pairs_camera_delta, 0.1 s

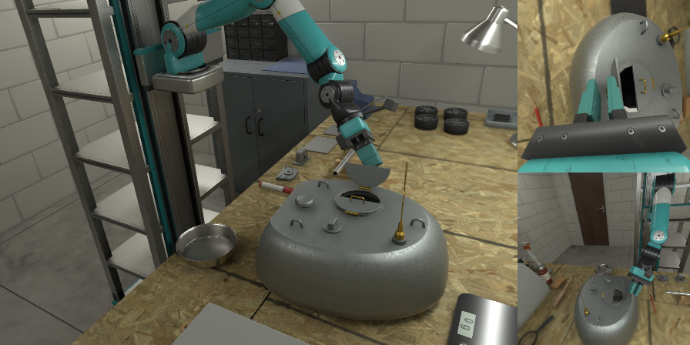R 264 -23 949, 41 89 -23, -42 -4 -91, 13. Camera 1529, -8 -88 -47

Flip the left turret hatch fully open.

position x=+4 y=+2 z=+10 rotation rx=-6.3 ry=-0.9 rz=+2.7
